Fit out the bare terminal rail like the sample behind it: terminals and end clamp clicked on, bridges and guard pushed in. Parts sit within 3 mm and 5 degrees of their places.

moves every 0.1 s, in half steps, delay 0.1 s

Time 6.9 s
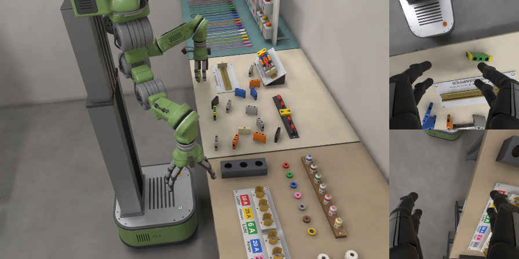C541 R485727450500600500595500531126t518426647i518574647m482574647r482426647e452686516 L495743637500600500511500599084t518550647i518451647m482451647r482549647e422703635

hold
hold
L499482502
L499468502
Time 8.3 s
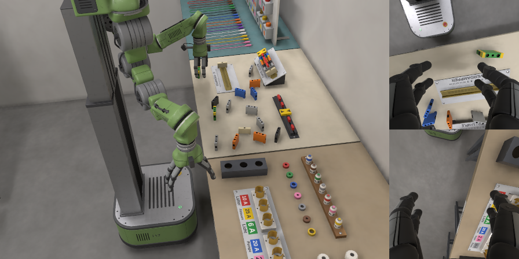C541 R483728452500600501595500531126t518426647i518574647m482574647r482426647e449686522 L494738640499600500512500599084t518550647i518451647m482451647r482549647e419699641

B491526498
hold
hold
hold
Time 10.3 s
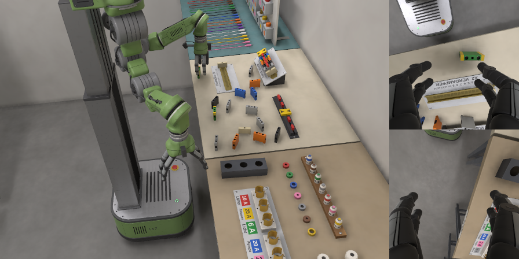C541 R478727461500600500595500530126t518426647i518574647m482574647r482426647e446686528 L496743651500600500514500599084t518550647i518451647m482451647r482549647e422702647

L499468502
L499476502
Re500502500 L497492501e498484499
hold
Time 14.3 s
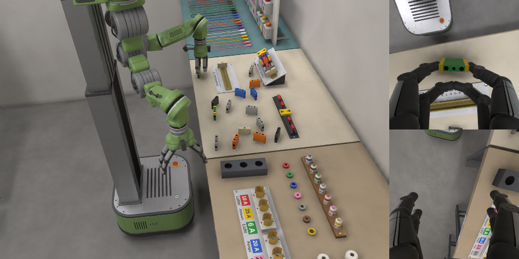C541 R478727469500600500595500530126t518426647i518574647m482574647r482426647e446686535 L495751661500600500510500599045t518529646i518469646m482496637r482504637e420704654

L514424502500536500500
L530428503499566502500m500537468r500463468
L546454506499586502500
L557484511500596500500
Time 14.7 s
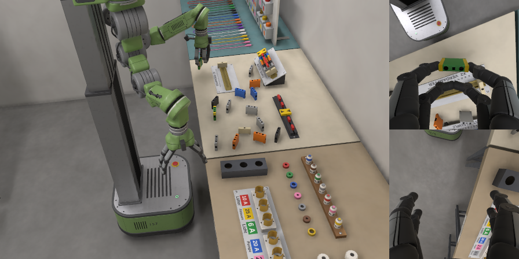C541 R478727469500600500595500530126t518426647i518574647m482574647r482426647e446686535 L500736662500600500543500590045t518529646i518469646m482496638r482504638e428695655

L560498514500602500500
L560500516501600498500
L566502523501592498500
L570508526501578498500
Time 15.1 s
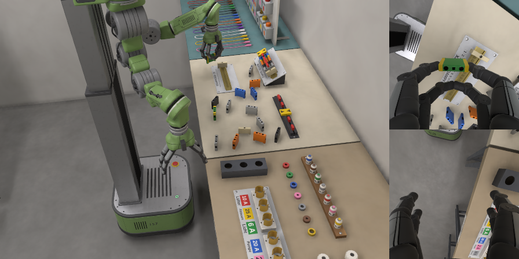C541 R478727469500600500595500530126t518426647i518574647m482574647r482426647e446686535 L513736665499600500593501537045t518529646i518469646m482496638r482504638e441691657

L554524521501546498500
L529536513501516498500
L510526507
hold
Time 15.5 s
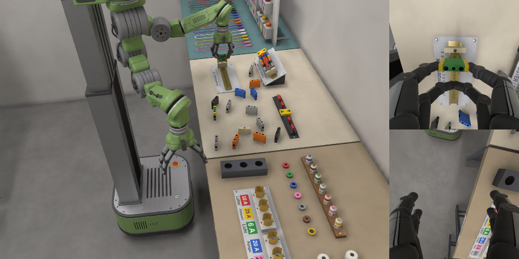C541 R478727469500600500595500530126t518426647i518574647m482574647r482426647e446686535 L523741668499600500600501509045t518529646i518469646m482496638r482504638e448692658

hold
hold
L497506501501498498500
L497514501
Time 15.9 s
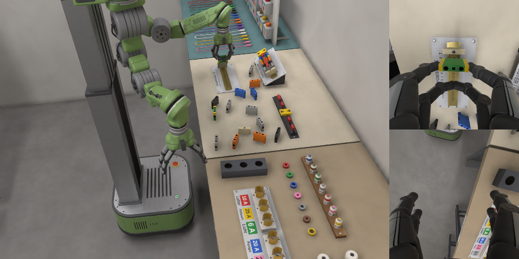C541 R478727469500600500596500530126t518426647i518574647m482574647r482426647e446686535 L523742668500600501600500509045t518529646i518469646m482496638r482504638e448692658

L497522501500498500500
L497528503
L496526505
L496520505
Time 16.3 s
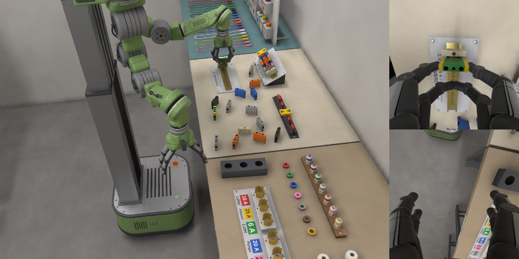C541 R478727469500600500595500530126t518426647i518574647m482574647r482426647e446686535 L523747668500600501599500510045t518529646i518469646m482496638r482504638e447695658

L496514505
L496514505
L499512504
L497512501
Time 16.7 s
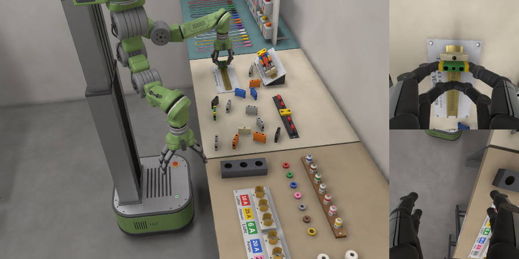C541 R478727469500600500595500530126t518426647i518574647m482574647r482426647e446686535 L523751669500600501599500510045t518529646i518469646m482496638r482504638e447696658

L496516501
L496522501t500452472i500567448
L494528500
L492532500497500501500t500452472i500567452
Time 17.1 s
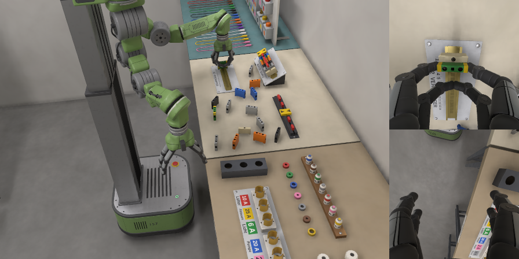C541 R478727469500600500595500530126t518426647i518574647m482574647r482426647e446686535 L523752669501600502599499510045t518527644i518467644m482496638r482504638e447697658

L492532500
Lt500452472i500566455
hold
hold
L496512499497500501500t500473491i500541486m500522487r500478487
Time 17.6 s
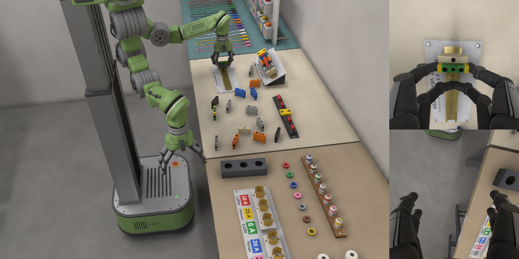C541 R478727469500600500595500530126t518426647i518574647m482574647r482426647e446686535 L523752669502600502599498510045t519528644i518468643m482496638r482504638e447697658

L497498497500500500500t500500501i500501501m500501500r500499500
L499496497t500501500i500500501m500499500r500501500
L499492497t500501499i500499499
L499468496498498499500t500501499i500500499m500500499r500500499
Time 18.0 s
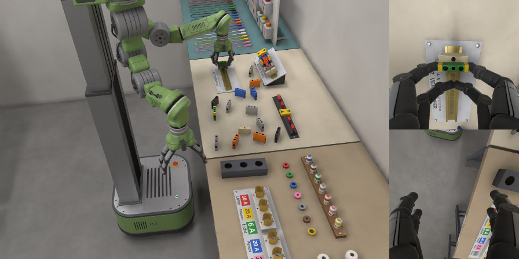C541 R478727469500600500595500530126t518426647i518574647m482574647r482426647e446686535 L523751669501600503599499510050t519531644i518465645m482493640r482507640e446697658

L500444487499494497500t500502500i500499500m500499500r500501500
L501448448500484500500t500509501i500492501m500484504r500516504e504478489
L504466405499470502500t500515502i500486502m500469506r500531506e510486480
L507484381497458501500t500518502i500483502m500465506r500535506e516498476
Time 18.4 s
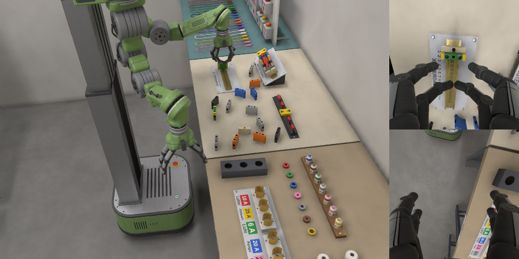C541 R478726469500600500596500530126t518426647i518574647m482574647r482426647e446686535 L524742661501600503598498519061t519537645i518460645m482485642r482515642e448693655

L511496376498452499500t500513501m500473503r500527503
L511500376498446499500t500505500i500495500
L509500377496442499500t499500500i500501500m500493500r500507500
L509500377496440499500t500498500
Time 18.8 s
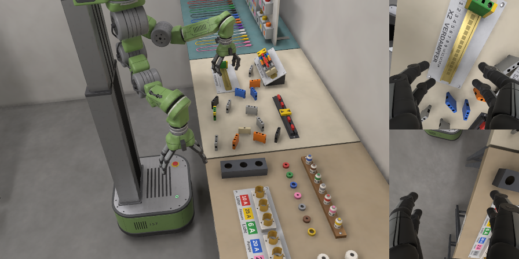C541 R478727469500600500595500530126t518426647i518574647m482574647r482426647e446686535 L526741634500600503584498554089t519551646i518447647m482453647r482547647e453695648

L508498379496440499500i500503500m500498500r500502500
L508498379496442499500
L506500378496446499500
L505500382496452499500
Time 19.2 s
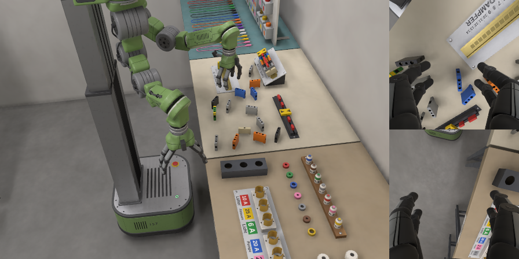C541 R478727469500600500595500530126t518426647i518574647m482574647r482426647e446686535 L528741607500600502553498585085t519550646i518449647m482451647r482549647e461695637

L504500390496460499500
L504506413496474499500
L501512442496486499500
L500508473
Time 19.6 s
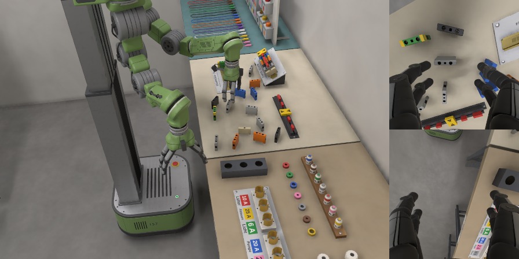C541 R478727469500600500595500530126t518426647i518574647m482574647r482426647e446686535 L529742585500600501530499595084t519550646i518450647m482451647r482549647e467694627

L498502493498498499500
hold
hold
hold
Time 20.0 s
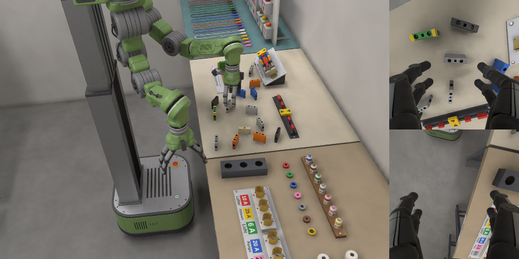C541 R478727469500600500595500530126t518426647i518574647m482574647r482426647e446686535 L529743583500600500528500596084t519550646i518450647m482451647r482549647e467694627

hold
L499520504498502499500t500494500i500506500m500505500r500495500
L500540508t500489500i500511500m500511500r500489500
L500540508t500489500i500512500m500512500r500488500
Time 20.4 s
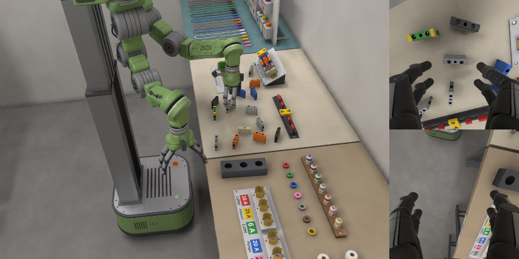C541 R478727469500600500595500530126t518426647i518574647m482574647r482426647e446686535 L529748583500600500529500596073t519544646i518455647m482455647r482545647e466696628

L499530504t500493500i500512500m500512500r500488500
L497518501t500492500i500512500m500512500r500488500
L497508501t500489500i500512500m500512500r500488500
L497502501t500489500i500512500m500512500r500488500
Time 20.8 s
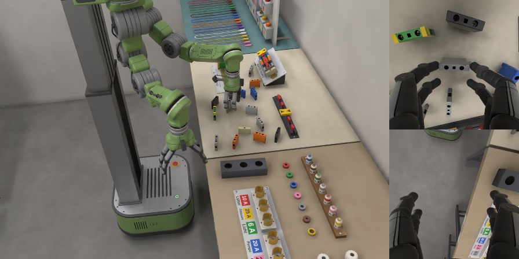C541 R478727469500600500595500530126t518426647i518574647m482574647r482426647e446686535 L529752584500600500529500596049t519533647i518468647m482470647r482530647e466697628

L497500501t499500500i500501500m500509500r500491500
Lt500481494i500529490m500525490r500475490
Lt500462483i500552471m500545472r500455472
L499494502t500451471i500563452m500550456r500450456
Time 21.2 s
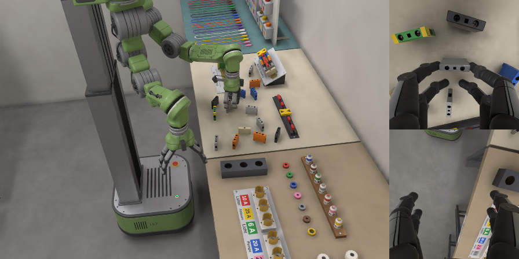C541 R478727469500600500595500530126t518426647i518574647m482574647r482426647e446686535 L529752584500600500529500596046t518531646i518470646m482495639r482505639e466697628

L497470501m500536469r500464469
L496442505498502499500t500450470i500565449m500538468r500462468
L496426526500512500500t501451471m500538469r500462469
L495426551500522500500
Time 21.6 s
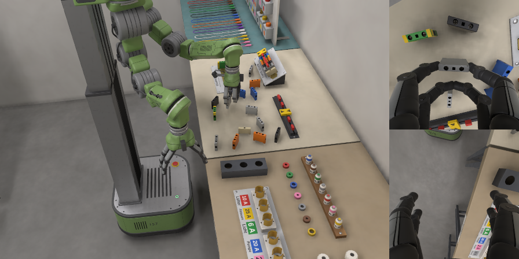C541 R478727469500600500595500530126t518426647i518574647m482574647r482426647e446686535 L529742586500600499533501594045t519529645i518469646m482496639r482504639e466695629

L494452582500532500500
L494482609502542501500t498451471m500538466r500462466
L491498623502550501500
L490500622502554501500
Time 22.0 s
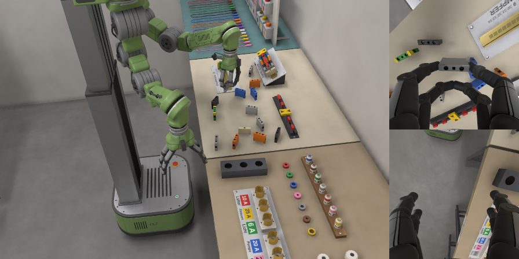C541 R478727469500600500595500530126t518426647i518574647m482574647r482426647e446686535 L528736607501600499559501581045t517529645i518469646m482496639r482504639e460694639

L490500622504558501500
L487500624504560501500
L487500624502558501500t503451472
L487500624502556501500
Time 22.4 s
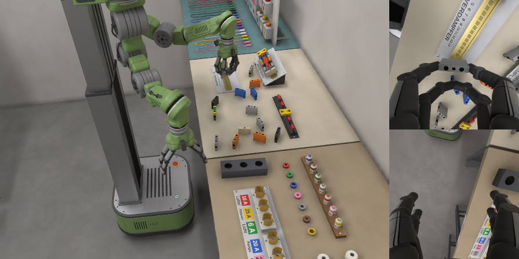C541 R478727469500600500595500530126t518426647i518574647m482574647r482426647e446686535 L526736633500600499587500549045t517529645i518469646m482496639r482504639e453693650

L488500626502552501500
L488504626502546501500
Re500502500 L489522610502536501500e483488522
L490544587503528499500
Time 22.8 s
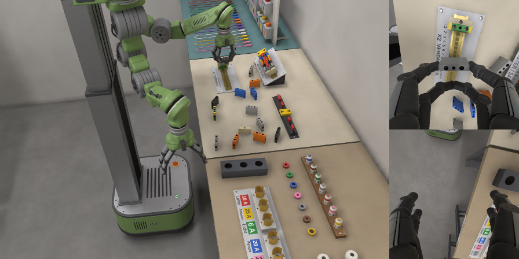C541 R478727469500600500595500530126t518426647i518574647m482574647r482426647e446686535 L524738658500600499599500517045t521529645i518469646m482496639r482504639e449690656

L494552548503516499500
L497550518
L499530504
hold
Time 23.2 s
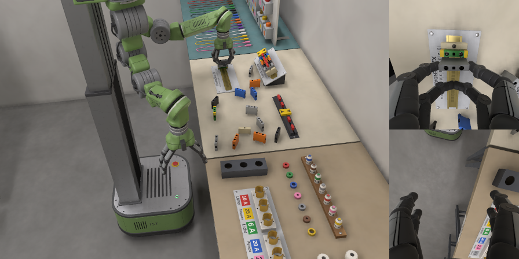C541 R478727469500600500595500530126t518426647i518574647m482574647r482426647e446687535 L524747664500600500600500510045t521529645i518469646m482496639r482504639e447693657

hold
hold
L496506505500502500500t497451472
L495514509500504500500
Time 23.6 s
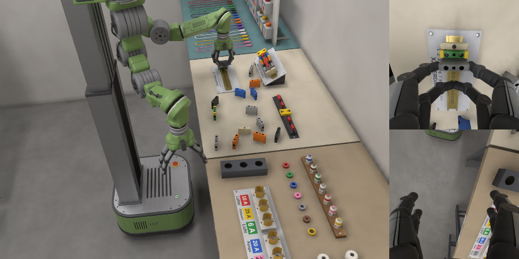C541 R478727469500600500595500530126t518426647i518574647m482574647r482426647e446687535 L523748665500600500600500509045t520529645i518469646m482496639r482504639e447694657

L495514509500504500500
L498512506
L497514503
L497514503
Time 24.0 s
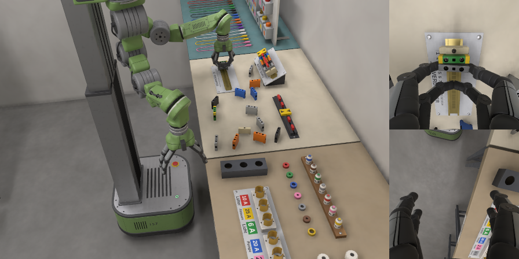C541 R478727469500600500595500530126t518426647i518574647m482574647r482426647e446686535 L523751666500600500600500507045t516529645i518469646m482496639r482504639e447695657

L497516501
L496524501t502452472
L493528502
L493532502i500566452
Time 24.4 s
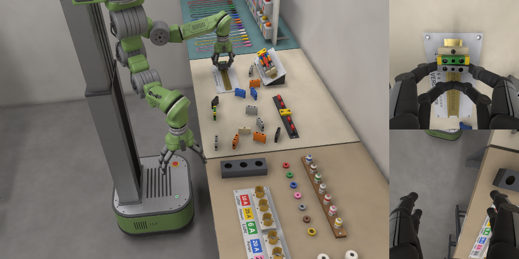C541 R478727469500600500595500530126t518426647i518574647m482574647r482426647e446686535 L523752666501600501600499507045t518527644i518467644m482496639r482504639e447695657

L491532501
L491530501
Li500566455
hold
L492526500t500462483i500556472m500531477r500469477
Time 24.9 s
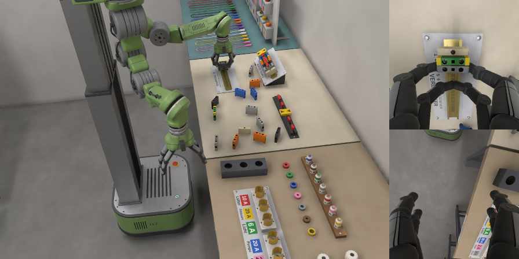C541 R478727469500600500595500530126t518426647i518574647m482574647r482426647e446687535 L524752666501600502600498507045t518528643i518467643m482496639r482504639e447696657

L494512498497500501500t500486497i500522496m500512494r500488494
L499500497500500500500t500501500i500500501m500501500r500499500
L499498497i500499500m500499500r500501500
L499492497t500501499
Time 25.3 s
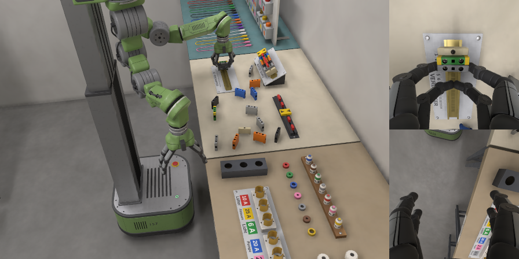C541 R478727469500600500595500530126t518426647i518574647m482574647r482426647e446687535 L524752666501600503600499507050t518530644i518465644m482493640r482507640e446696657

L499468497498504499500t500501499i500500499m500499499r500501499
L503446497501514498500t500506500i500496500m500493501r500507501
L519448491503546499500t500513502i500489501m500477505r500523505
L534466483506578502500t500518503i500484502m500466506r500534506
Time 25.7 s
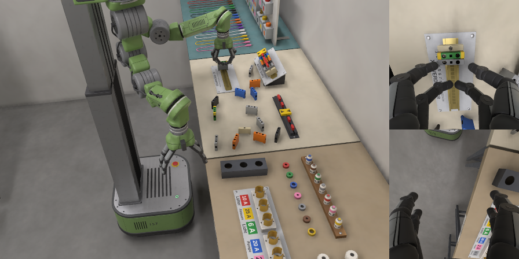C541 R478727469500600500595500530126t518426647i518574647m482574647r482426647e446686535 L526743665502600503600498491061t518537644i518460645m482485642r482515642e448692657

L543484484506594500500t500517502i500484502m500467504r500533504
L541496488505598497500t500509501i500491501m500478501r500522501
L536500492505596497500t500502500i500498500m500489500r500511500
L533500494506596495500t500498500i500502500
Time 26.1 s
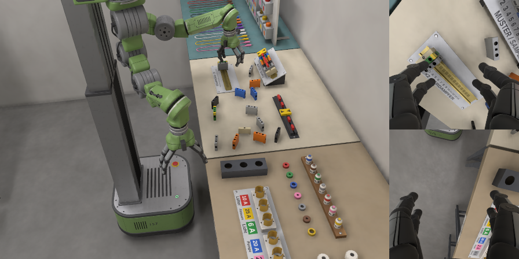C541 R478727469500600500595500530126t518426647i518574647m482574647r482426647e446686535 L536741661506600505562500421090t518552646i518446646m482452646r482548646e455688656

L537498495504598493500i500504500m500498500r500502500
L540500498502598494500
L549500498500596494500
L556502496500594494500
